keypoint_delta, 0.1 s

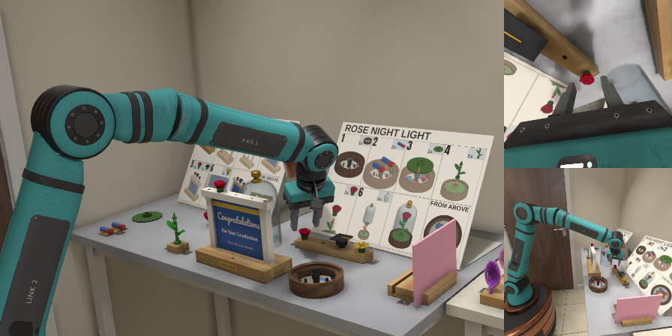R 82 530 1499, -13 91 40, -95 0 -30, 46. Camera 595, -2 25 97, 100 9 0

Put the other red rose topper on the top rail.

R497522509499499501499499501
